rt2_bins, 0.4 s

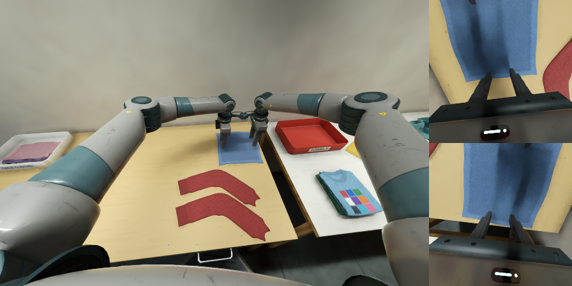R 726 -168 853, 0 0 -100, 98 18 0, 52. L 694 7 852, -1 0 -100, -98 -17 1, 52. Base. Head 5 48. Camera 137 6 1472, 66 6 -75, 9 -100 0

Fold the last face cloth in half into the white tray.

0 127 127 116 128 127 127 152 128 128 116 129 127 127 152 128 128 128 128 128
